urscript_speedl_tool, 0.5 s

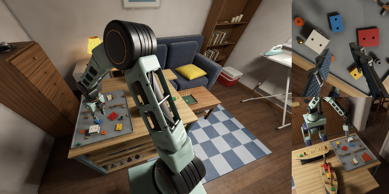R -316 572 397, -14 99 8, 44 0 90, 44. Base. Head -16 45. Camera 1533, 0 71 71, 100 0 0

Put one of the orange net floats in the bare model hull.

speedl(in_tool([0.136, -0.159, 0.100, -0.01, 0.00, 0.05]), a=5)
rq_move(174)
set_base([0.000, 0.000, 0.000])
set_head([0.00, 0.00])
